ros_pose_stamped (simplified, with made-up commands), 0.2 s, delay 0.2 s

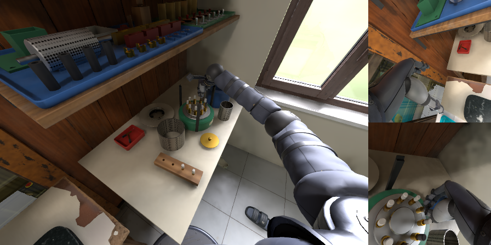R 737 -265 152, 6 -1 -100, 99 -12 7, 3, tips 15 37 123, 24 54 125, 6 56 125, -10 40 63, -21 40 56. L 300 399 432, 0 0 -100, -100 0 0, 96, tips 15 12 123, 21 -106 124, 4 -106 125, -13 -107 122, -28 -104 102. Base. Head -13 46. Camera 129 -19 592, 68 -16 -72, -23 -97 0
right_pose: {position: {x: 0.7366, y: -0.2651, z: 0.1516}, orientation: {x: 0.747, y: 0.664, z: 0.022, w: 0.024}}
right_gripper: {position: 0.0031}
right_thumb: {thumb_x: 0.0153, thumb_y: 0.0370, thumb_z: 0.1232}
right_index: {index_x: 0.0237, index_y: 0.0541, index_z: 0.1248}
right_middle: {middle_x: 0.0056, middle_y: 0.0560, middle_z: 0.1248}
right_ring: {ring_x: -0.0097, ring_y: 0.0402, ring_z: 0.0632}
right_little: {little_x: -0.0210, little_y: 0.0396, little_z: 0.0564}
left_pose: {position: {x: 0.3001, y: 0.3990, z: 0.4317}, orientation: {x: 0.707, y: -0.707, z: 0.000, w: 0.000}}
left_gripper: {position: 0.0960}
left_thumb: {thumb_x: 0.0151, thumb_y: 0.0120, thumb_z: 0.1231}
left_index: {index_x: 0.0211, index_y: -0.1057, index_z: 0.1242}
left_middle: {middle_x: 0.0040, middle_y: -0.1062, middle_z: 0.1253}
left_ring: {ring_x: -0.0125, ring_y: -0.1069, ring_z: 0.1215}
left_little: {little_x: -0.0281, little_y: -0.1044, little_z: 0.1022}
base: {forward: 0.0000, left: 0.0000, turn_left: 0.000}
head: {pan: -0.235, tilt: 0.798}

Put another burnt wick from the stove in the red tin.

right_pose: {position: {x: 0.7270, y: -0.2497, z: 0.1855}, orientation: {x: 0.737, y: 0.675, z: 0.027, w: 0.030}}
right_gripper: {position: 0.0000}
right_thumb: {thumb_x: 0.0166, thumb_y: 0.0479, thumb_z: 0.1194}
right_index: {index_x: 0.0223, index_y: 0.0481, index_z: 0.1227}
right_middle: {middle_x: 0.0058, middle_y: 0.0495, middle_z: 0.1218}
right_ring: {ring_x: -0.0096, ring_y: 0.0402, ring_z: 0.0596}
right_little: {little_x: -0.0207, little_y: 0.0395, little_z: 0.0537}
left_pose: {position: {x: 0.2997, y: 0.3993, z: 0.4317}, orientation: {x: 0.707, y: -0.707, z: 0.000, w: 0.000}}
head: {pan: -0.233, tilt: 0.798}
